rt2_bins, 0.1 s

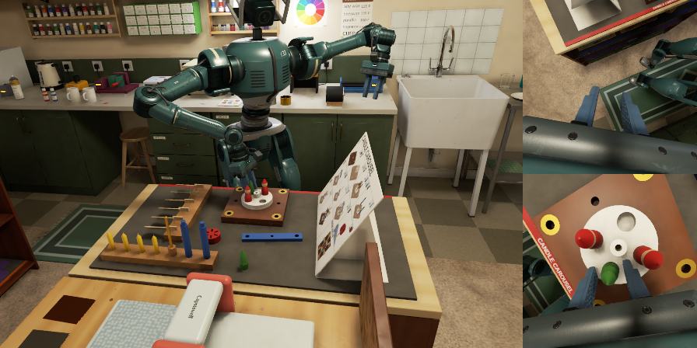R 369 -244 71, 21 15 -97, 58 -82 0, 39. L 401 272 330, 8 -31 -95, -97 -26 0, 32. Base. Camera 1396 -754 734, -78 42 -47, 50 87 -5

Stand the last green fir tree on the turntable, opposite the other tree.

0 128 128 133 128 128 128 166 128 128 128 128 128 128 180 128 128 128
